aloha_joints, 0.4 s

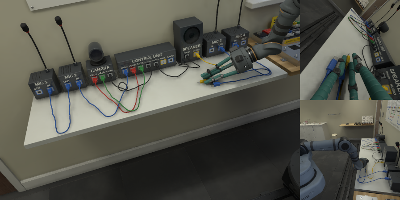R joints -69 99 85 81 -43 -65 121, 687 68 782, 82 37 -45, 41 19 89, 24. Torso joints 764. Base. Camera 502 946 1389, 38 -68 -63, -91 -41 -11
[-1.209, 1.724, 1.479, 1.420, -0.747, -1.141, 2.106, 0.19, 0.764, 0.000, 0.000, 0.000]

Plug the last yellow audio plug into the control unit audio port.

[-1.209, 1.725, 1.479, 1.421, -0.746, -1.141, 2.105, 0.00, 0.764, 0.000, 0.000, 0.000]
